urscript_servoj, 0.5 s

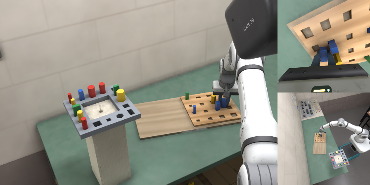R joints 39 63 68 0 37 1, 626 -454 818, 16 -13 -98, 64 77 0, 21. Torso joints 536. Camera -229 483 1738, 72 -41 -56, -54 -84 -7
servoj([0.6764, 1.1067, 1.1815, 0.0015, 0.6416, 0.0143])
rq_move(205)
set_torso([0.536])

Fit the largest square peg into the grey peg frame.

servoj([0.6763, 1.0457, 1.2019, 0.0069, 0.6820, -0.0069])
rq_move(226)
